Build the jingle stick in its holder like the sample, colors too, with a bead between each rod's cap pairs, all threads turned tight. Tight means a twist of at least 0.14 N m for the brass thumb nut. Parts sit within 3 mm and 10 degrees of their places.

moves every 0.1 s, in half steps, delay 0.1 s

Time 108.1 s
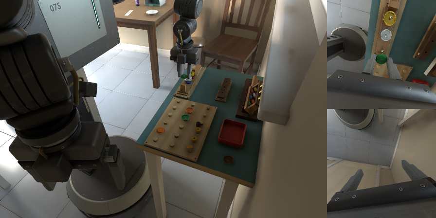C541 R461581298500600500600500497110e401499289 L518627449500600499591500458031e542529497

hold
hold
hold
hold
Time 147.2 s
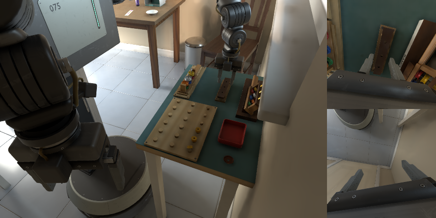C541 R461581298500600500600500497110e401499289 L564637447500600500591500458043e543536496

L500528500
L500540500
L500536500499500498500
L498524501
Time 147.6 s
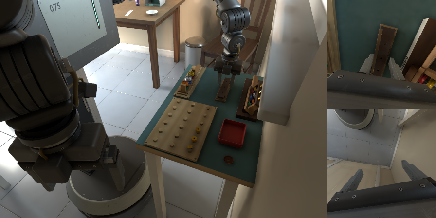C541 R461581298500600500600500497110e401499289 L564643447500600500591500458043e543540494

hold
hold
L500500500500500500460
L500500500500500500460
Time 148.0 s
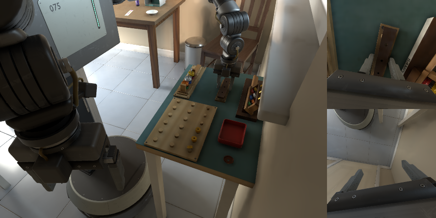C541 R461581298500600500600500497110e401499289 L564644447500600500591500458043e543541494

L500500500500500500460
L500500500500500500463
hold
hold
hold
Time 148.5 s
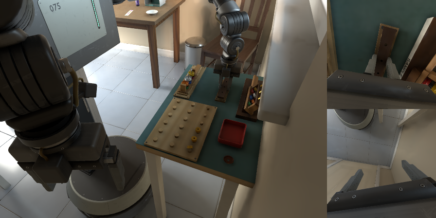C541 R461581298500600500600500497110e401499289 L564644447500600500591500458027e543541494

hold
L500484500
L498466501
L491442504
L477428507
L452432516e491454538
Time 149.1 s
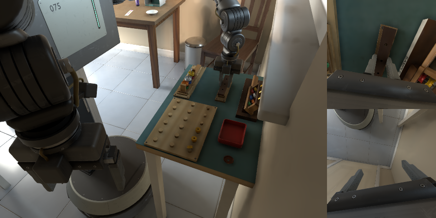C541 R461581298500600500600500497110e401499289 L563637448500600500591499458027e542536498

L428450525e489466549
L409470532e487478552
L404480534e488486547
L402486535e488490543
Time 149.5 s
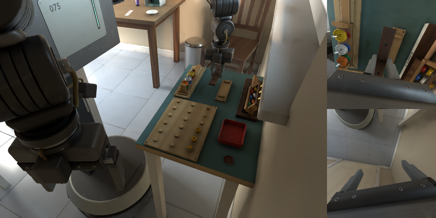C541 R461581298500600500600500497110e401499289 L549628453501600500591499458027e540530507

L403488532e490494536
L405494531e492498524
L412498529
L434510523
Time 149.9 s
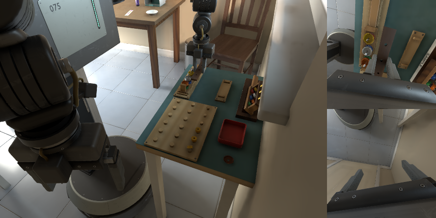C541 R461581298500600500600500497110e401499289 L531626459501600500591499458027e538530513

L460520513
L483518506
hold
hold
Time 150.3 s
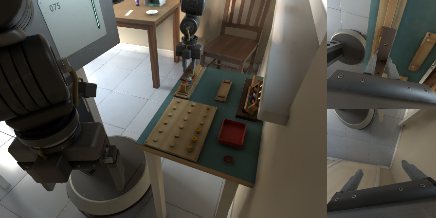C541 R461581298500600500600500497110e401499289 L523629462500600500591500458027e539532513

hold
hold
L500500500
L500504500
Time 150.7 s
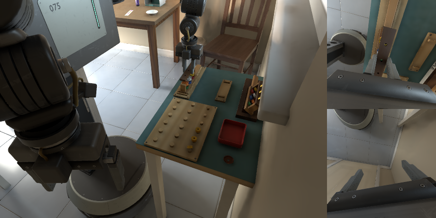C541 R461581298500600500600500497110e401499289 L523629462500600500591500458027e539532513

L500506500
L500508500
L500510500
L500510500
